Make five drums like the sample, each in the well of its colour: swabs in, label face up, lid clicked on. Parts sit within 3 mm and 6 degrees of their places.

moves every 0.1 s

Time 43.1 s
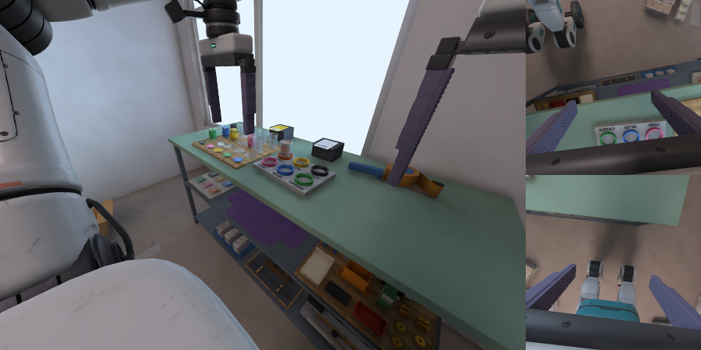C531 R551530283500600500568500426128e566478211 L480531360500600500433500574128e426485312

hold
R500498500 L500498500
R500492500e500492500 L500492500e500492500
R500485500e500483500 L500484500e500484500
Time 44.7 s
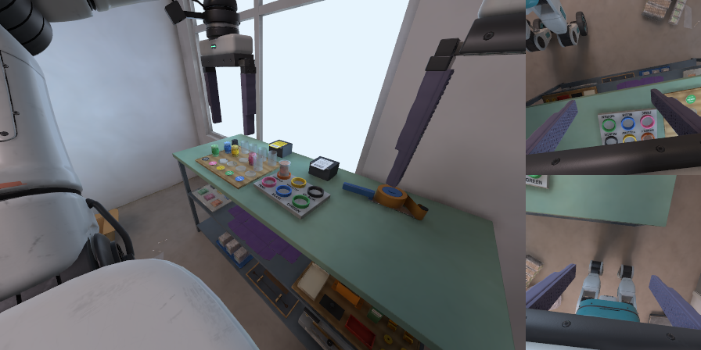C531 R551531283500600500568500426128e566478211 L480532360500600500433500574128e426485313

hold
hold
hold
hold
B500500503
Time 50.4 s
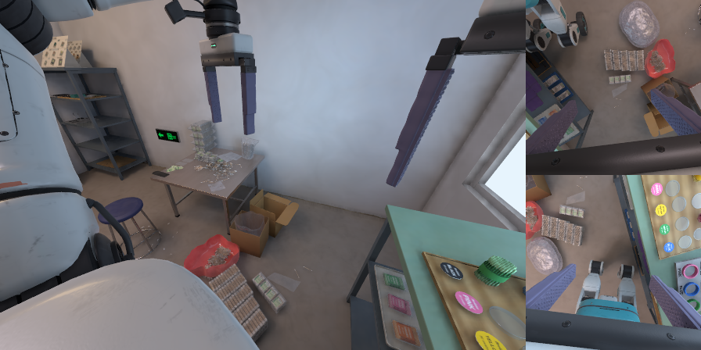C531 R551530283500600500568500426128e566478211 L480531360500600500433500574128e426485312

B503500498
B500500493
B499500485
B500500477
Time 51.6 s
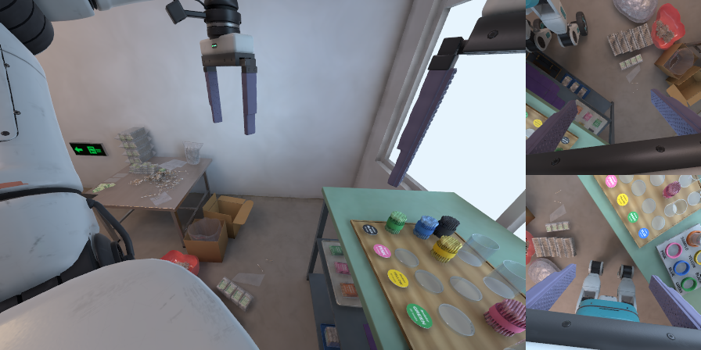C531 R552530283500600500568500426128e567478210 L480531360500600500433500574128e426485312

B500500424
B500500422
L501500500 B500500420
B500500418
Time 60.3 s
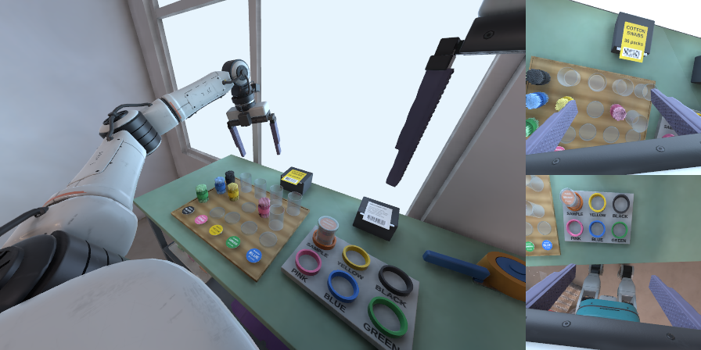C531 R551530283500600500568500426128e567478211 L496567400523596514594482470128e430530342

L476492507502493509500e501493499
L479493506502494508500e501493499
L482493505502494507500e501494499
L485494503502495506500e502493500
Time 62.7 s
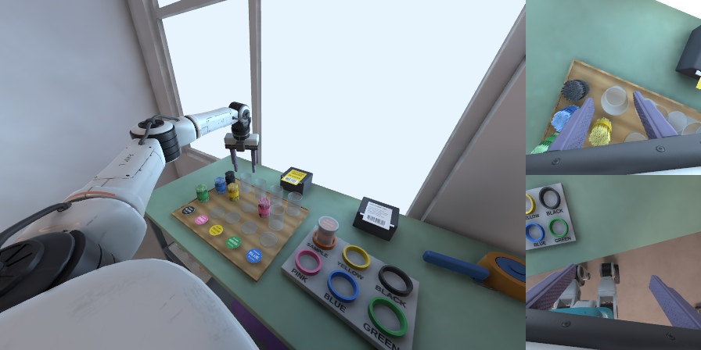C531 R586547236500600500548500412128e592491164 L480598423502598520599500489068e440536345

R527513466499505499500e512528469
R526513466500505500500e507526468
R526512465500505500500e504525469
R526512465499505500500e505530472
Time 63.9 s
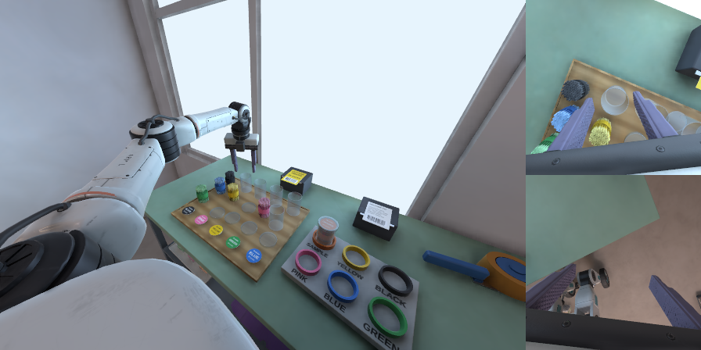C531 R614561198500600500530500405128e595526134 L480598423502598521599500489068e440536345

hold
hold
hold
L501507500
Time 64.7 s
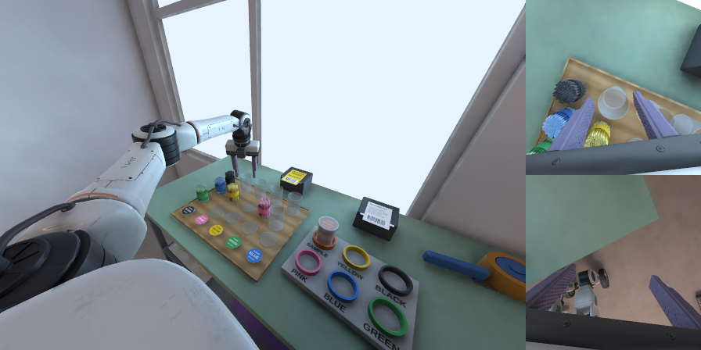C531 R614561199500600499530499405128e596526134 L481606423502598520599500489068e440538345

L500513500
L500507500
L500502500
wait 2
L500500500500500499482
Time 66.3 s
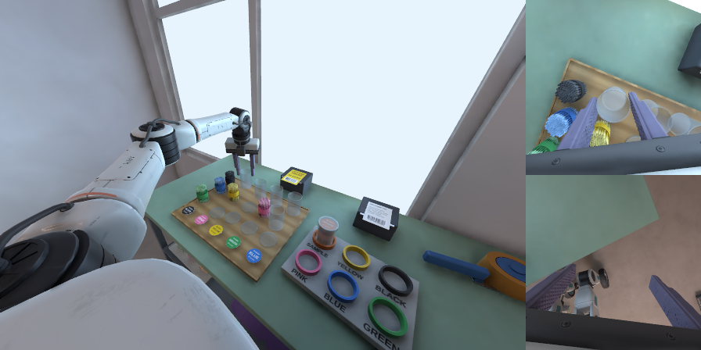C531 R614561199500600499530499405128e596526134 L481601423502598520599500488053e439538345

L505452493500504501500
L513454484500508500500
L519462474500511500500
L524474465500512500500
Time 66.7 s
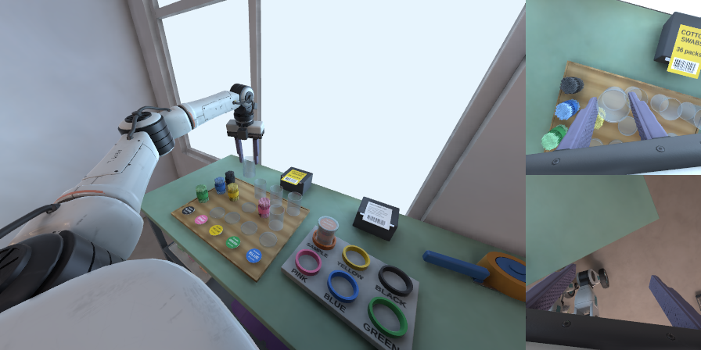C531 R614561199500600499530499405128e596526134 L487582414504598521597501475053e437532344

L528485460499512500500
L530493457499513500500
L531498456499513500500e493497497
L531500456499512500500
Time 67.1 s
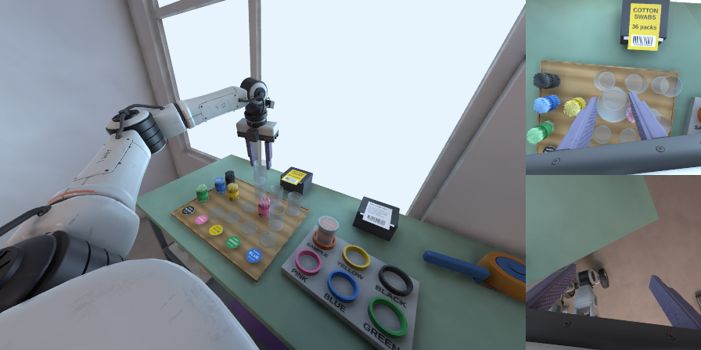C531 R614561199500600499530499405128e596526134 L500579395508598520591501457053e433530343

L531501455499512500500
L532501455499513499500
L531501456499513499500
L531501456499513500500
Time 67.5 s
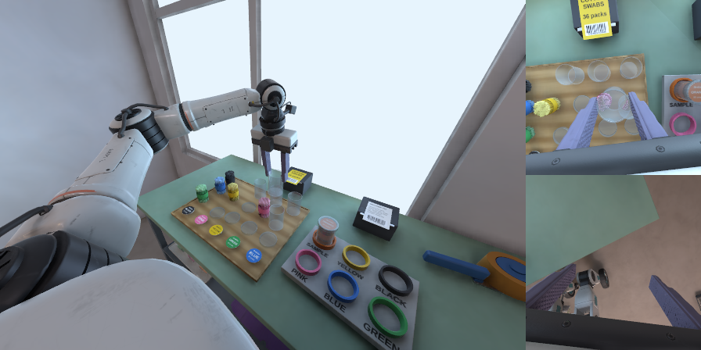C531 R614561199500600499530499405128e596526134 L513580376512598518581501441053e434530343

L531500456499512500500
L531500456499512500500e516491502
L531500456499513500500
L531500456499513500500
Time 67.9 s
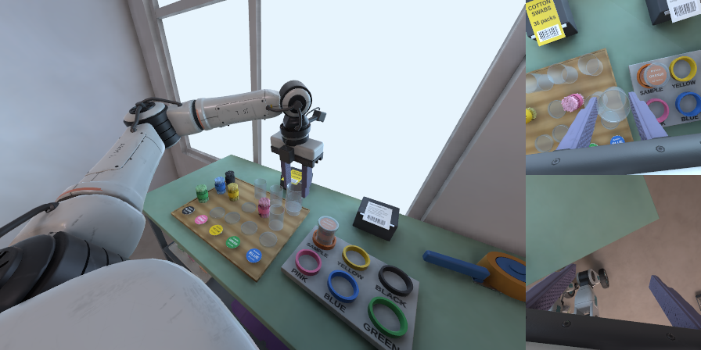C531 R614561199500600499530499405128e596526134 L527580357514598515568501427053e442527344

L531501456499512500500
L531500456499512499500
L530500456499513499500
L530500456500513500500
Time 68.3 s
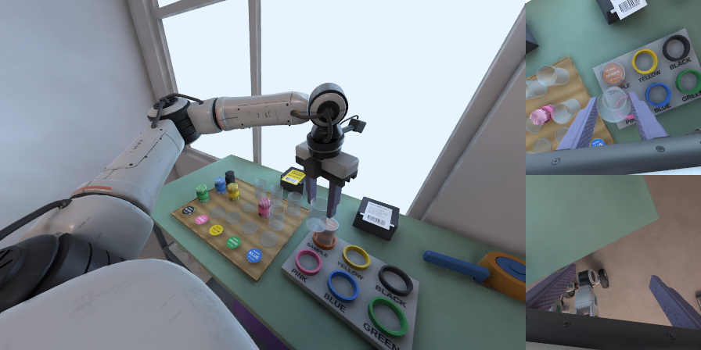C531 R614561199500600499530499405128e596526134 L540580337517598511553501415053e454525345

L531500456500512500500e534491496
L531500456499512500500e535491494
R500500500 L530499456499513499500e536492492
L530500456499513499500
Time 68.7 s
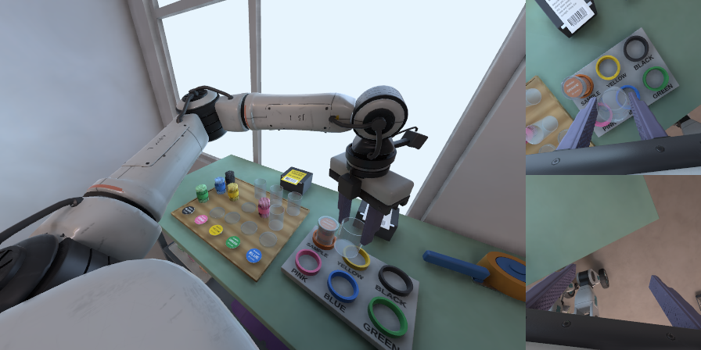C531 R614561199500600499530499405128e596526134 L553580318519598508536501407053e470521342

L530500456500512500500
L530500456500512500500
L530500458499512499500
L525500465499510499500
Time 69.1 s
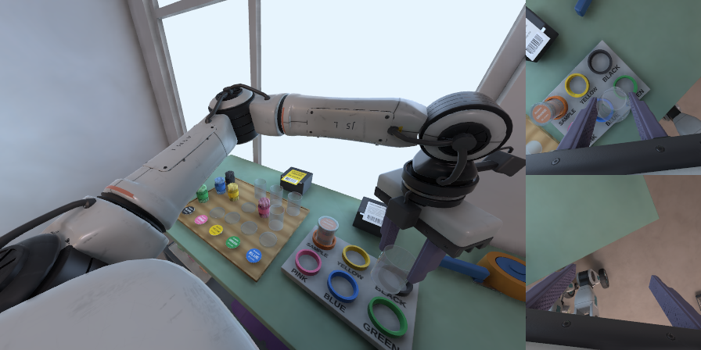C531 R614561199500600499530499405128e596526134 L566580299519598504519500402053e487520336

L518500474500508499500
L510500486
L503500495
L500500500499500500500
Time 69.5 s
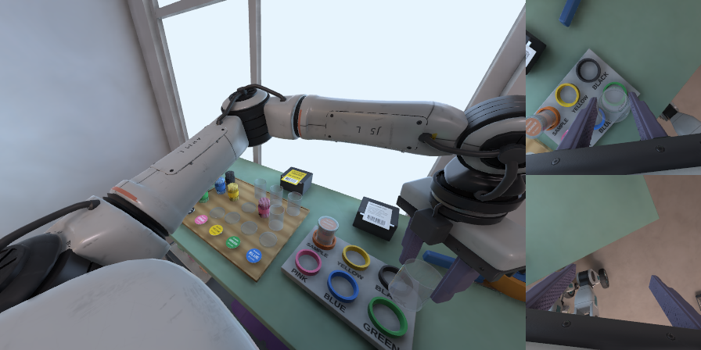C531 R614561199500600499530499405128e596526134 L570580293520598503513500401053e493520332

hold
hold
L500509501500500499500
L500519501
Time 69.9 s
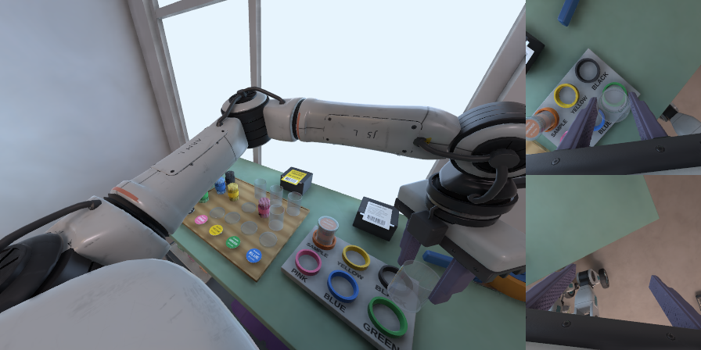C531 R614561199500600500530499405128e596526134 L570583294521598502513500401053e493521333

L499528501
L500533501
L500531501
L500526501
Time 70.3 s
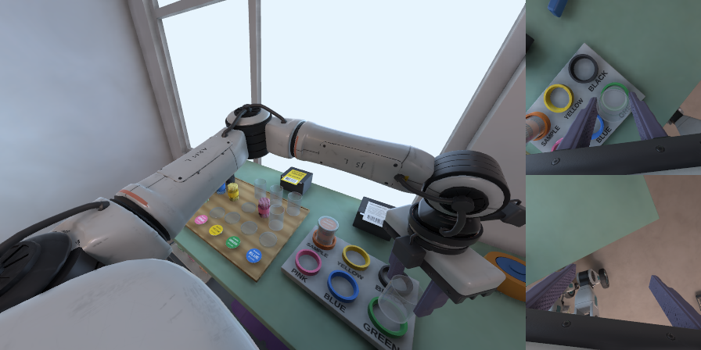C531 R614561199500600500530499405128e596526134 L570596294521598502513500401053e494527334

L500521500
L500518500
L500516500
L500514500501500500509e502502499
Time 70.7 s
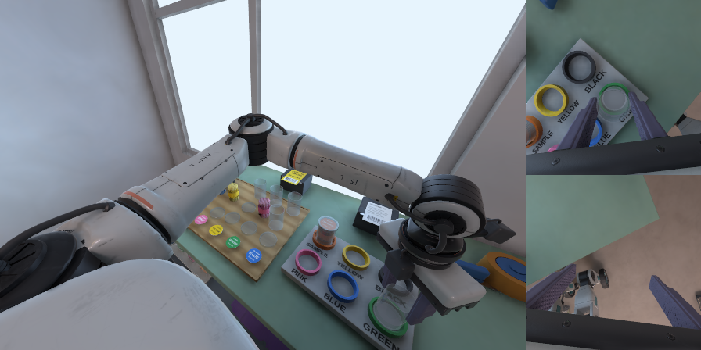C531 R614561199500600500530499405128e596526134 L570604294521598502513500401053e494531335

L500509500
hold
L500500501
hold
L500500500
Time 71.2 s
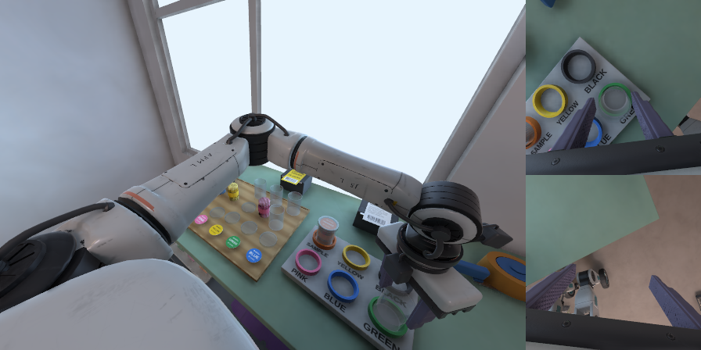C531 R614561199500600500530499405128e596526134 L570605294521598503513500401062e495531335

hold
hold
L500486500499500500506
L498474504
L488475519
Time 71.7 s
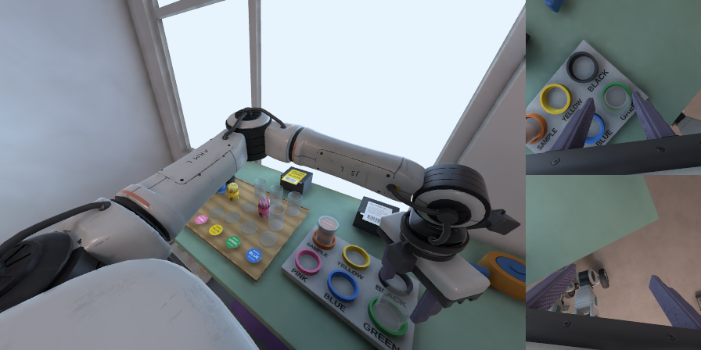C531 R614561199500600500530500405128e596526134 L569598296521598503513500401068e493528335

L477484535500499500500
L472491545
L471496546500499500500
L471499545500499501500
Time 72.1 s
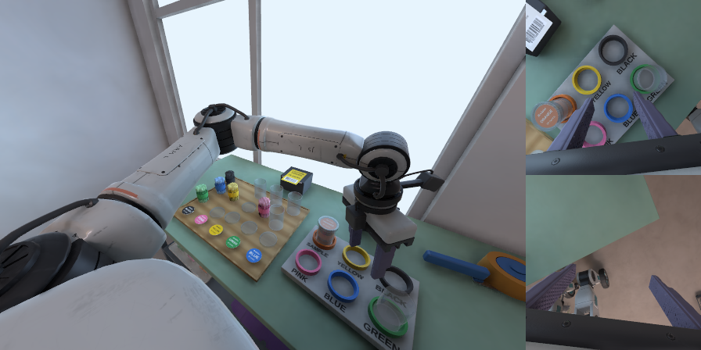C531 R614561199500600500530500405128e596526134 L557594315521598503515499401068e476528342

L471501546500498501500
L471501546e460503507
L472500546
L472500546501498500500
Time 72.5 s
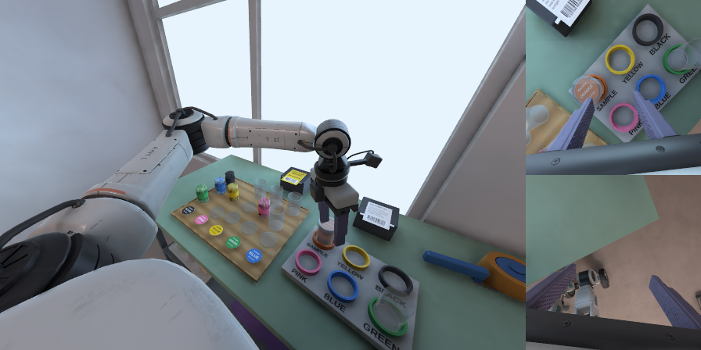C531 R614561199500600500530500405128e596526134 L545595335521598503517499401068e458531346

L471501546
L471500546
L472500546500499501500
L472500546500498501500
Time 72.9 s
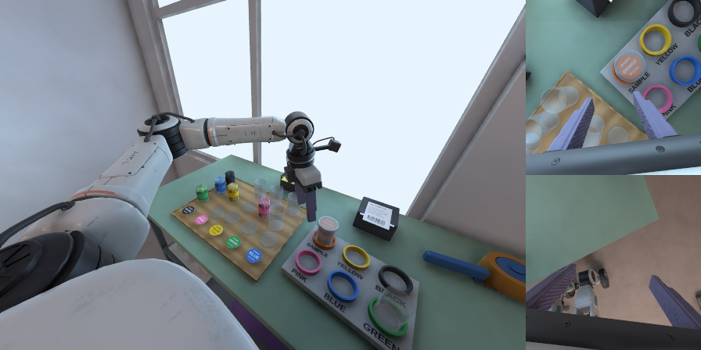C531 R614561199500600500530500405128e596526134 L532595355521598503519499402068e445534346

L471500546500498500500
L471500546500498500500e483502497
L471501546e487500497
L472500546501499500500e491499498
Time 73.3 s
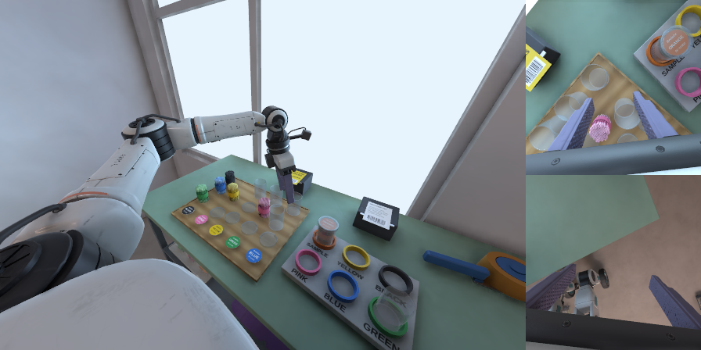C531 R614561199500600500530500405128e596526134 L519595376521598503521499402068e437535345

L472500546501498500500e494502499
L471500546e498502500
L471501546501499501500
L472502545501498500500
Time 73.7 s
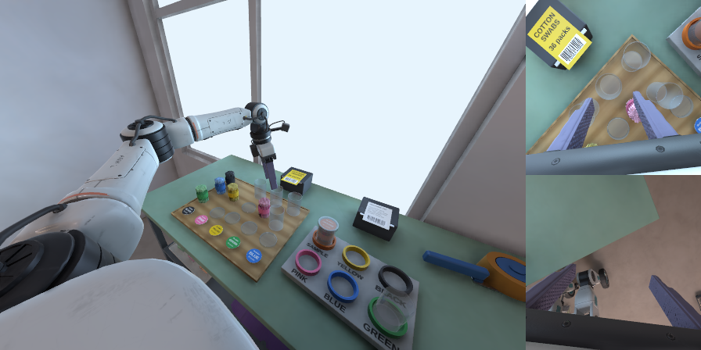C531 R614561199500600500530499405128e596526134 L507595396521598504523499403068e436536344

L473504543
L478507535
L486509524501499501500
L494506513
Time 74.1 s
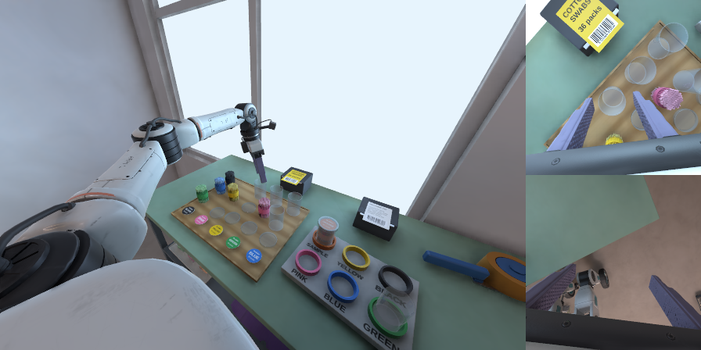C531 R614561199500600500530499405128e596526134 L498598409520598504525499403068e440537345

L498502504
hold
L500500500
L501501500
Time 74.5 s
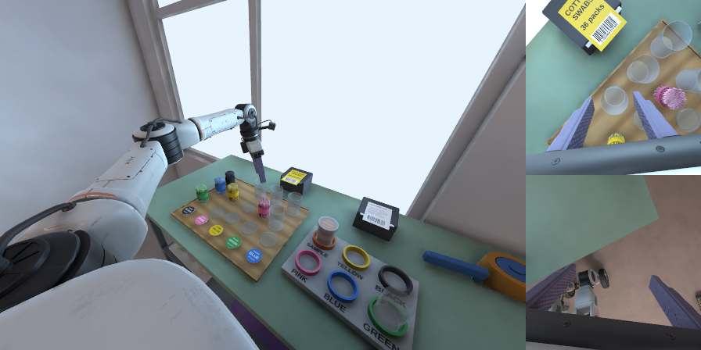C531 R614561199500600500530499405128e596526134 L498598410520598505525500403068e441537346

L501506500
L500513500
L500517500
L500517500
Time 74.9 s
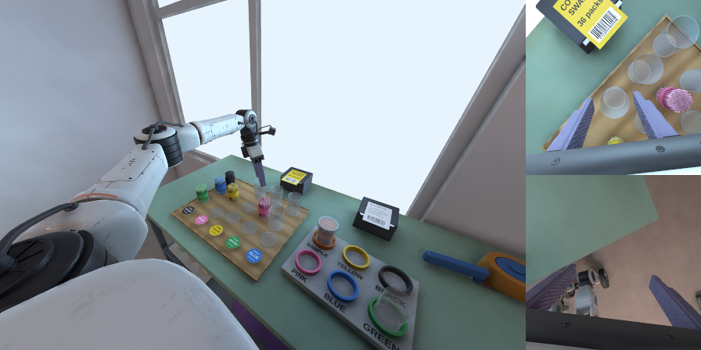C531 R614561199500600499530499405128e596526134 L498604410520598505525500403068e441539346

L500515500
L500512500
L500507500
hold
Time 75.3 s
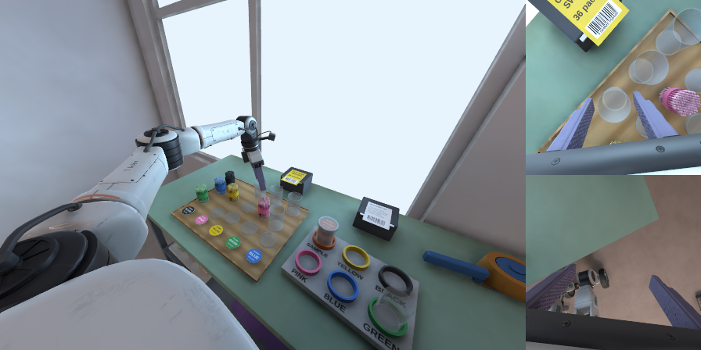C531 R614561199500600499530499405128e596526134 L498608410520598505525500403068e440541346

hold
L500500500500499500482
hold
hold
hold
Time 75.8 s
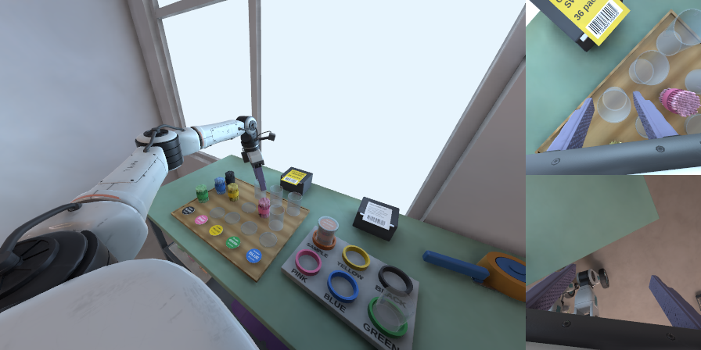C531 R614561199500600499530499405128e596526134 L498608410520598505526500403068e440541346

hold
hold
hold
hold
L500487500
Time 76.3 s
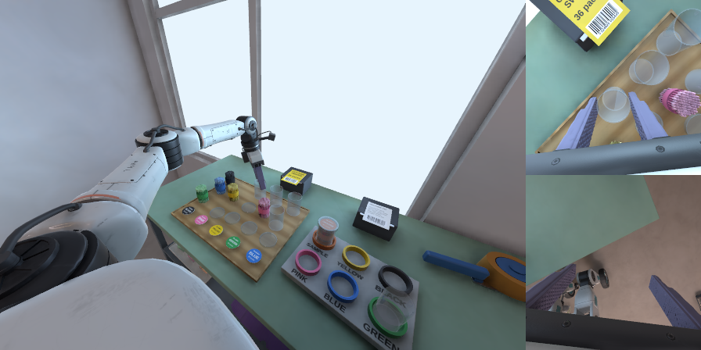C531 R614561199500600499530499405128e596526134 L498608410520598505526500403054e440541346

L500473499
L502460497
L506453494
L513454486
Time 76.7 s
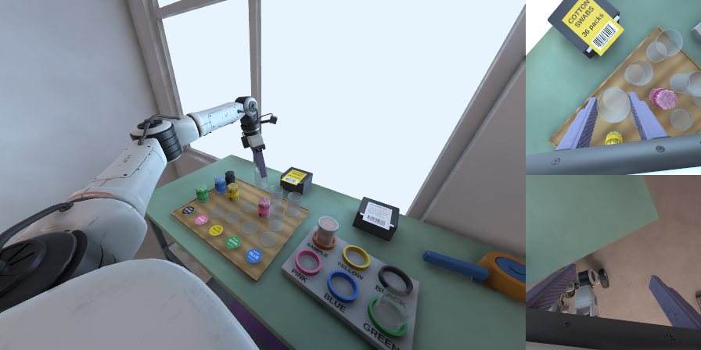C531 R614561199500600499530499405128e596526134 L500590408520598505526500403054e441536345

L520462477e501483498
L527473470
L532483464500501500500
L534492462
